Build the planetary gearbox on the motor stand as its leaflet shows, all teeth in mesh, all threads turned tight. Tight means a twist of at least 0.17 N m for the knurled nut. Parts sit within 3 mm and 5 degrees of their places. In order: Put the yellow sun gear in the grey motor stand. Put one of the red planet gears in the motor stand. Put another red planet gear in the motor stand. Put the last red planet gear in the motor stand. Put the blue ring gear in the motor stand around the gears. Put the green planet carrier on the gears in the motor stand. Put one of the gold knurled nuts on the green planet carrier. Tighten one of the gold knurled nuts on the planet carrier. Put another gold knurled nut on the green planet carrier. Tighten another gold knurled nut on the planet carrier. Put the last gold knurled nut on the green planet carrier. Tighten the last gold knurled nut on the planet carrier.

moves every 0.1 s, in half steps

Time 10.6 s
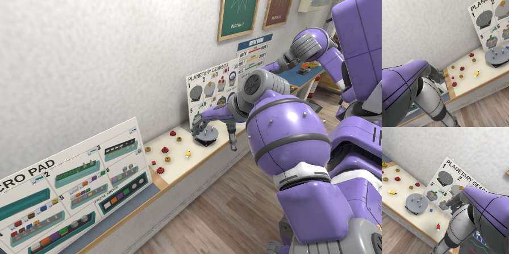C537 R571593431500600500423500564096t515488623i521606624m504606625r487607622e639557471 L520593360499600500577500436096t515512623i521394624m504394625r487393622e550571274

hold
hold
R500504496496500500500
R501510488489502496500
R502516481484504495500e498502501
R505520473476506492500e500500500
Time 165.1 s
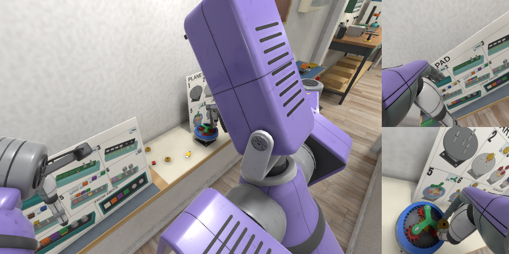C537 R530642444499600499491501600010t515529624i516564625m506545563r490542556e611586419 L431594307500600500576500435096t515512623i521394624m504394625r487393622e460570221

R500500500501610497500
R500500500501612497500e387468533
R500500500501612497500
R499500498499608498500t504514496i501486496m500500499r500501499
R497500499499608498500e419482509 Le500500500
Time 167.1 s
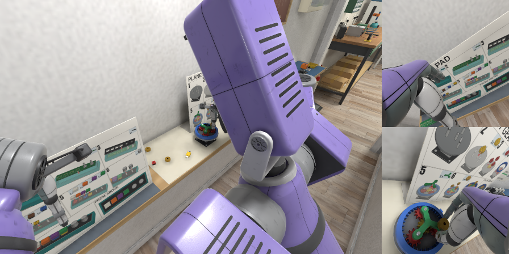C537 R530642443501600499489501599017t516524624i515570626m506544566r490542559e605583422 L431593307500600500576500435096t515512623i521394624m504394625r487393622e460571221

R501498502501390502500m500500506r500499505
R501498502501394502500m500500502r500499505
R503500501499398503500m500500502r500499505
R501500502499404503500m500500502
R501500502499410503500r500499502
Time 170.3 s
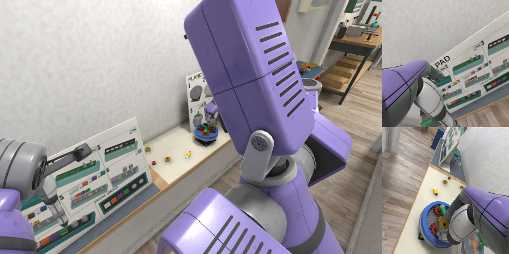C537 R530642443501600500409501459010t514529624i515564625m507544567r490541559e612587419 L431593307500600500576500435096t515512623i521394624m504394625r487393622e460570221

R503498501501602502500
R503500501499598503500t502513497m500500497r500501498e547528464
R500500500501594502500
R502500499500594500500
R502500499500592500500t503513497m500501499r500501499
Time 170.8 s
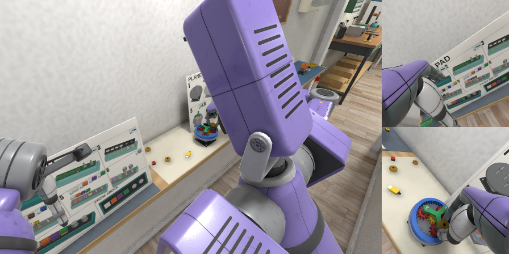C537 R530642443501600500411501546010t514530624i515564625m507544563r490542556e623592411 L431593307500600500576500435096t515512623i521394624m504394625r487393622e460571221

R502500499500596500500
R500500500500600500500
R500500500502606499500e434468546
R500500500502610499500e411454551 Le500498500
R500500500502610499500
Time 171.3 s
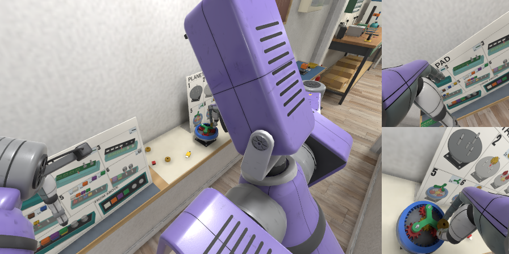C537 R530642444499600499483501599010t515530624i515564625m507545563r490543555e610586420 L431593307499600500576500435096t515512623i521394624m504394625r487393622e460570221

R502500499501612497500
R500500500499610498500e393466531
R500500500499608498500
R500500500500608496500
R499500498498610496500e418488509 Le500500500
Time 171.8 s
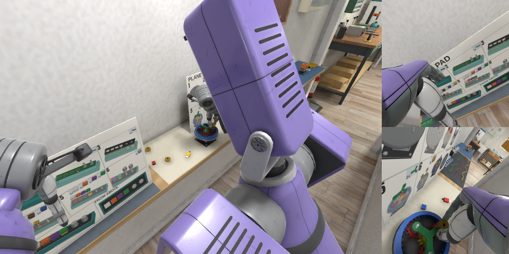C537 R530642444499600500575501566010t515529625i515563625m507545563r490543555e584579427 L431593307499600500576500435096t515512623i521394624m504394625r487393622e460570221

R499500498499580498500e443482501
R499500498501538497500
hold
R499500498500502500500
hold
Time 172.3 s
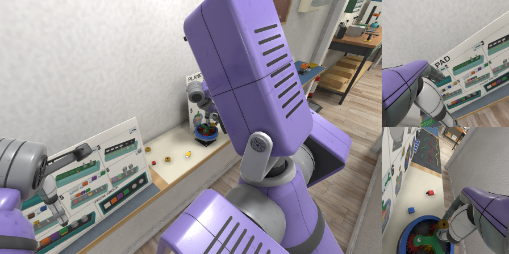C537 R530642444500600500594500535010t515529625i515563625m507545563r490543555e577577428 L431593307499600500576500435096t515512623i521394624m504394625r487393622e460570221

Rt502513496i502487496
R500500500499496498500t501506498i501494498
R500500500499490498500t500499500i500501500
R500500500500478500500
R500500500501462502500t500498500i500501500
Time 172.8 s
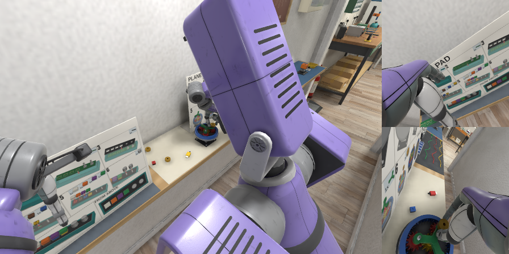C537 R530642444500600500590500543013t515528624i515566625m507545563r490543555e578577428 L431593307500600500576500435096t515512623i521394624m504394625r487393622e460571221

R500500500500436500500t500498500i500501500
R500500500500408500500t500497500i500503500e563496491
R502500499500390500500t500496500i500504500m500499505r500498504
R502500499500386500500t500497500i500503500m500498507r500497506
R500500500498386501500t500499500m499498507r500497507
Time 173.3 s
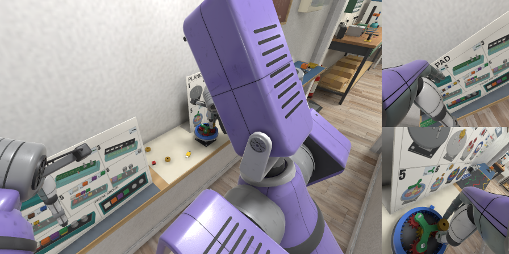C537 R530642444500600500529500596018t515524624i515569625m507544567r490541559e596579425 L431593307500600500576500435096t515512623i521394624m504394625r487393622e460571221

R500500500499388503500m499500506r500499506
R500500500501390502500m500500502r500500505
R502500499501390502500m500500502
R503500501501394502500m500500502
R502500504499404503500
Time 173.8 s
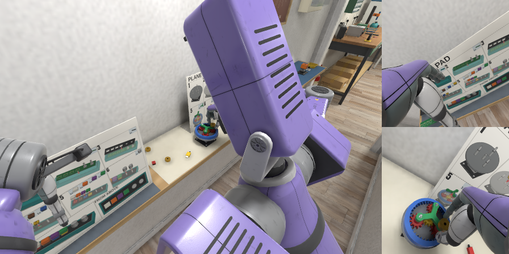C537 R530642443501600500434501575018t515524624i515570626m506543572r490540566e620592413 L431593307500600500576500435096t515512623i521394624m504394625r487393622e460571221

R501500502499408503500
R499500503499410503500m500501501
R499498503498410501500
R501500502498410501500
R501500502498404501500
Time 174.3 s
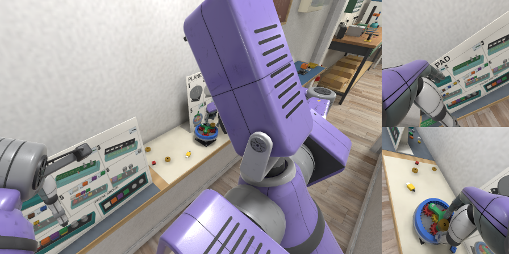C537 R530642443501600500400501499018t515524624i515570626m506544574r490540566e620591414 L431593307500600500576500435096t515512623i521394624m504394625r487393622e460571221

R499500503498400501500e438468542
R498498501500392500500
R498500501500390500500e408466543
R500502500500384500500
R498500501500400500500e406478531
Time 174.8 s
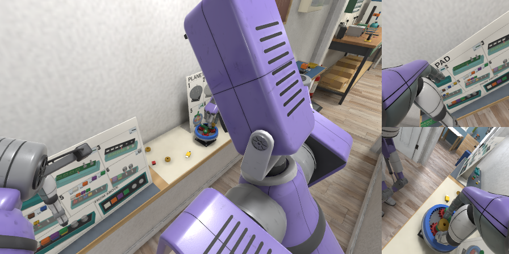C537 R530642444499600500445500417018t515524624i515570626m506544574r490540566e599583424 L431593307499600500576500435096t515512623i521394624m504394625r487393622e460570221

R499500498499440498500
hold
hold
hold
hold
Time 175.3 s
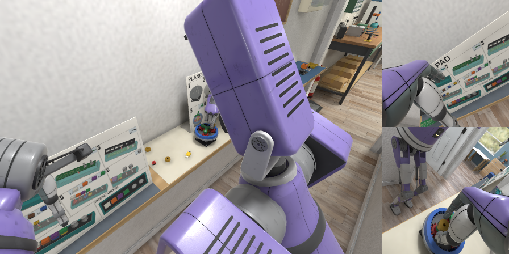C537 R530642443500600500469499405018t515524624i515570626m506544574r490540566e591582426 L431593307499600500576500435096t515512623i521394624m504394625r487393622e460570221

R498500501
R499500503
R499500503
hold
hold
Rt500503500i500497500
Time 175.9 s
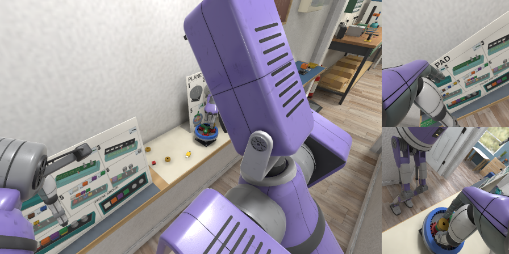C537 R530642444500600500468500405018t515524624i515570626m506544574r490540566e591582426 L431593307500600500576500435096t515512623i521394624m504394625r487393622e460570221

Rt500505500i500495500
Ri500495500
Rt500505500i500494500
Rt500504500i500499500
Rt500501499i500497499
Rt500506498i501492498m500500499r500500499
Rt501511497i502487496m500500497r500500497
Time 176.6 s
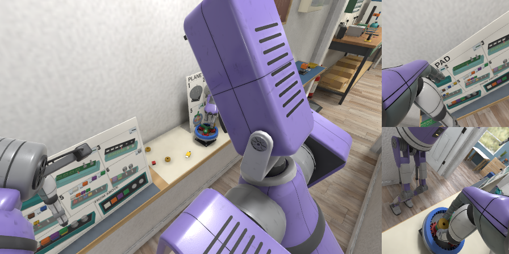C537 R530642444500600500468500405011t515529624i515566626m506544574r490540566e591582426 L431593307500600500576500435096t515512623i521394624m504394625r487393622e460570221

R500500500500506500500t501514496i502484495
R500500500500544500500m500500497r500500497
R503500501502586499500m500500497r500500497
R503500501500606500500i502486496m500500497
R502500499501608502500m500500497r500500497
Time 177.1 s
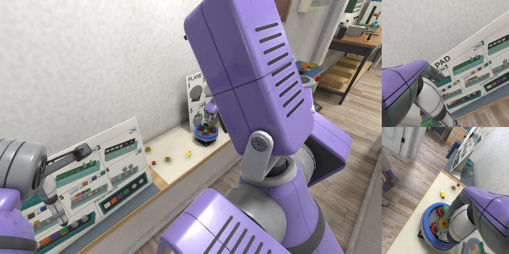C537 R530642444501600500420501440009t514530624i515564625m507544569r490540561e605585422 L431593307500600500576500435096t515512623i521394624m504394625r487393622e460570221

R500500500501608502500
R500500500501606502500m500500497r500501497
R502500499499600503500
R500500500499594503500e539524470
R499500498500592500500t503514496m500500497r500501499
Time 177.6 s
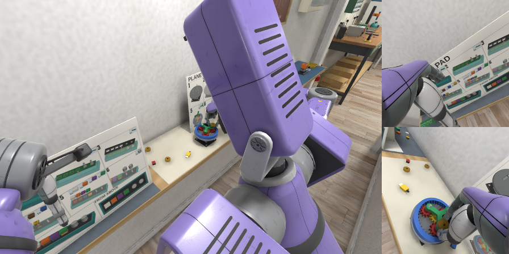C537 R530642444500600499404501529010t514529624i515564625m507544565r490541557e622592412 L431594307500600500576500435096t515512623i521394624m504394625r487393622e460570221

R499500498500592500500
R499500498500592500500
R499500498502596499500t504514496m500501499r500501499
R499500498502602499500e449474536
R500500500502608499500e425458546 Le500498500
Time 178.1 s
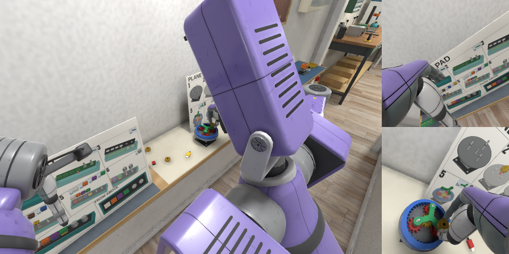C537 R530642444499600499463501593010t514530624i515564625m507545563r490543556e617590416 L431593307499600500576500435096t515512623i521394624m504394625r487393622e460570221

R500500500502608499500
R500500500501608497500
R497500499501612497500e384458540
R497500499500610496500
R500500500498608496500e402482519
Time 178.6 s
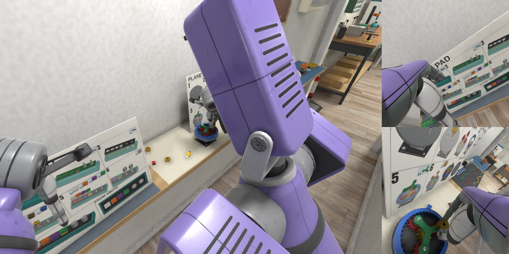C537 R530642443499600500558501581010t515530624i515564625m507545562r490543556e591580426 L431593307499600500576500435096t515512623i521394624m504394625r487393622e460570221

R500500500499610498500
R500500500501602497500e427482505 Le500500500
R499500498500564496500
R500498500499526498500
hold
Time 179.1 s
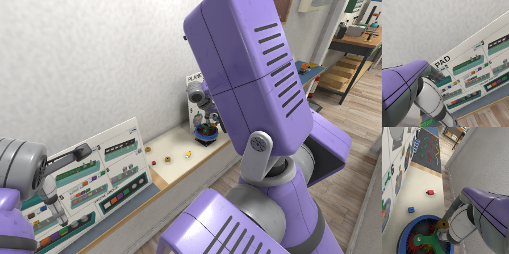C537 R530642443500600500594500535010t515529624i515564625m507545562r490543556e577577428 L431593307500600500576500435096t515512623i521394624m504394625r487393622e460570221

R500500500t503510498i501491498r500501500
Rt502506499i501495499
R500500500500494500500t500502500i500498500r499500500
R500500500500486500500t500499500i500500499r500499500
R500500500500470500500i500501500
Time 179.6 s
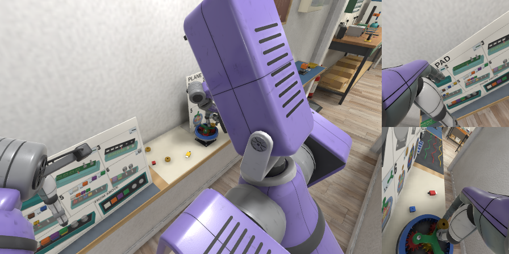C537 R530642443500600500591500542012t515528624i515566625m507545562r490543556e578577428 L431593307500600500576500435096t515512623i521394624m504394625r487393622e460570221

R500500500500452500500t500498500i500501500e525492497
R499500503500424500500t500498500i500502500
R501500502500400500500t500497500i500503500
R502500499500388500500
R499500498501388502500i500502500m500499505r500499504
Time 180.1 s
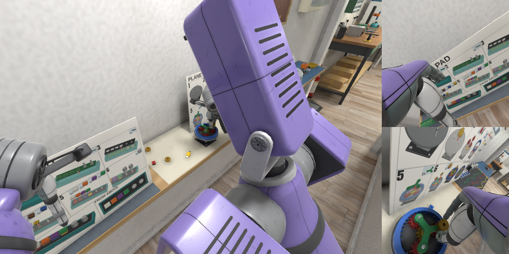C537 R530642444500600499532500595017t515525624i515569626m507545563r490542556e593578426 L431593307500600500576500435096t515512623i521394624m504394625r487393622e460570221

R499502498501386502500t500499500m500498507r500498506
R500500500500386500500m500499508r500498508
R501498502500388500500m500500503
R501500502499392503500m500500502r500500504
R501500502499398503500m499500502
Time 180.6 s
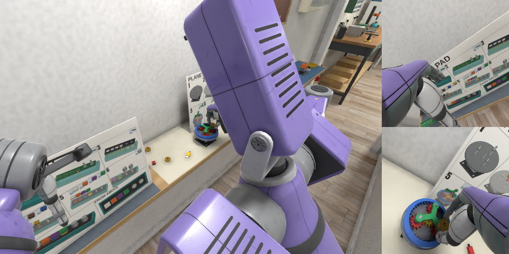C537 R530643443502600500435501576017t515524624i515570626m507543570r490540565e619590415 L431593307500600500576500435096t515512623i521394624m504394625r487393622e460570221

R501500502499406503500
R501498502499410503500m500500502
R501500502499408503500m500500502
R499500503499410503500m500500502
R499498503498408501500
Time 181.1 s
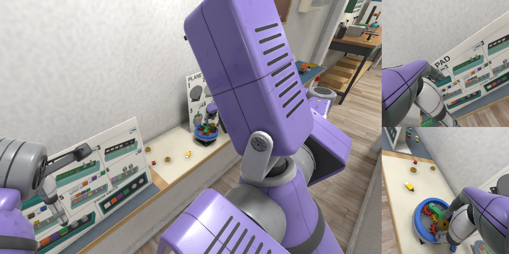C537 R530642444501600500400501501017t515524624i515570626m506543573r490540566e621591413 L431593307500600500576500435096t515512623i521394624m504394625r487393622e460570221

R499498503498402501500
R499500503498398501500
R498502501500392500500e416470546
R498500501500388500500
R498498501500388500500e396474538
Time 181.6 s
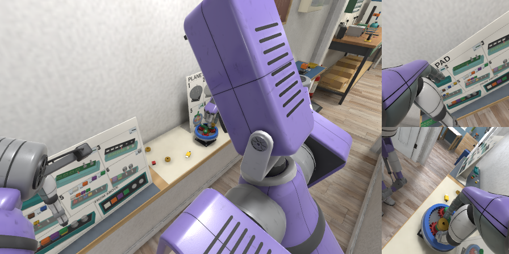C537 R530642444499600500444499417017t515524624i515570626m506543574r490540566e602585423 L431593307499600500576500435096t515512623i521394624m504394625r487393622e460570221

R499500498499416498500
R500500500501462497500
hold
hold
hold
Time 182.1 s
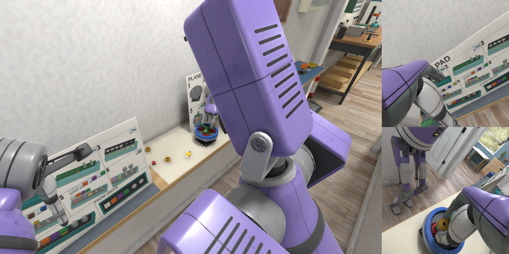C537 R530642444500600500468500405017t515524624i515570626m506543574r490540566e591583426 L431593307499600500576500435096t515512623i521394624m504394625r487393622e460570221

R502500499
R504500498500498500500
hold
R500500500500500500500
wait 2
Rt500503500i500497500
Rt500505500i500494500
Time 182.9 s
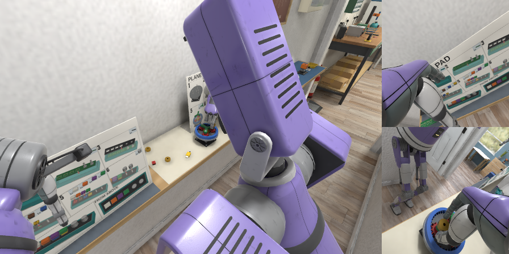C537 R530642444500600500469500405017t515525624i515570626m506543574r490540566e591583426 L431593307500600500576500435096t515512623i521394624m504394625r487393622e460570221

hold
Rt500505500i500494500
Rt500501500i500498500
Rt500505498i501493498
Rt501511497i502488496m500500497r500500497
Rt501514496i502485495
R500500500500508500500m500500497r500500497
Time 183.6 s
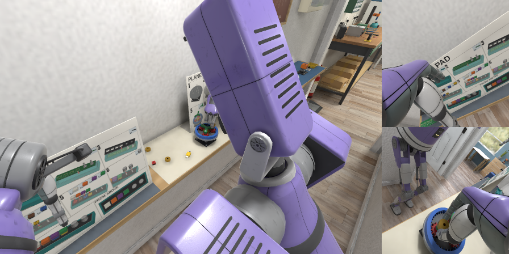C537 R530642443500600500469500405010t515529624i515564625m506543572r490540563e591583426 L431593307500600500576500435096t515512623i521394624m504394625r487393622e460570221

R501500502500546500500t501514496m500500497r500500497
R501500502500586500500m500500497
R503500501500606500500m500500497r500500497
R501500502500610500500m500500497r500501497
R501500502501608502500
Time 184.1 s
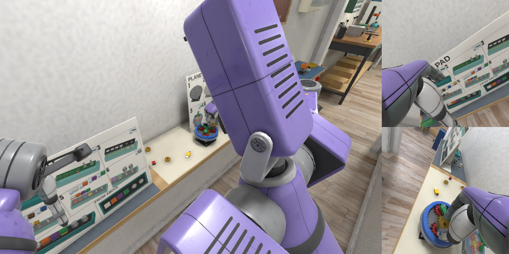C537 R530642443501600500409501457009t515530624i515565625m506543567r490541559e610587420 L431593307500600500576500435096t515512623i521394624m504394625r487393622e460570221

R501500502501604502500m500500497r500501498
R500500500501600502500
R500500500501596502500m500501497r500501498
R500500500501594502500
R500500500500590500500
